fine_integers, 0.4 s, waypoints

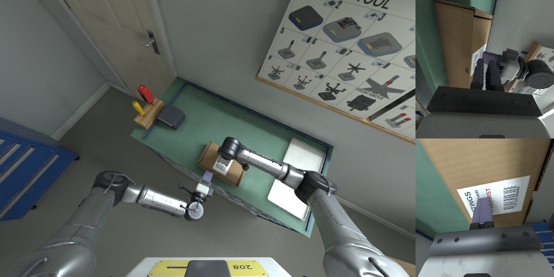R 400 -92 90, 0 0 -100, -88 48 0, 0. L 311 -3 115, 88 -36 -31, 27 -14 95, 9. Base. Head 0 69. Camera 216 0 852, 36 0 -93, 0 -100 0
40047,-9248,9035,-15987,27031,-14,0,31135,-271,11549,16494,10753,8205,867,0,0,0,-16,12010

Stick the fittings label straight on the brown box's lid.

38634,-8498,7352,-15992,27038,2,0,34807,7407,14182,17677,10581,6887,6550,-4,-10,0,-22,12006
